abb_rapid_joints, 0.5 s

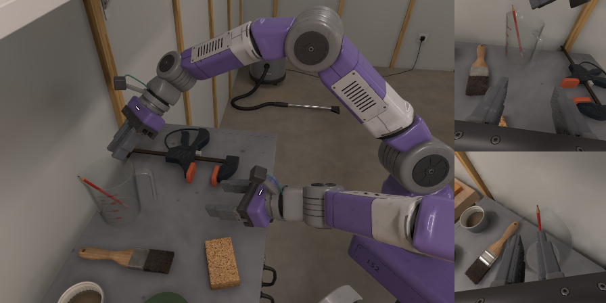R joints 32 26 -25 76 58 45 90, 512 -589 202, 77 0 -64, 0 -100 0, 20. L joints -31 62 31 103 18 -34 130, 377 -374 151, 44 -82 -37, -87 -49 6, 60. Torso joints 248. Camera 631 32 685, -43 -63 -65, -82 57 -2
T_ROB_R: MoveAbsJ [31.9,26.5,-24.7,76.5,58.4,44.7,90.0], vmax, fine, tool0;
T_ROB_R: g_MoveTo 20.0;
T_ROB_L: MoveAbsJ [-30.7,62.1,30.6,102.9,18.1,-33.6,130.1], vmax, fine, tool0;
T_ROB_L: g_MoveTo 60.3;
Set_torso [248.0];

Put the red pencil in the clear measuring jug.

T_ROB_R: MoveAbsJ [26.2,10.2,-26.3,93.6,51.9,41.0,90.9], vmax, fine, tool0;
T_ROB_R: g_MoveTo 60.0;
T_ROB_L: MoveAbsJ [-30.8,62.1,30.6,102.8,18.1,-33.5,130.1], vmax, fine, tool0;
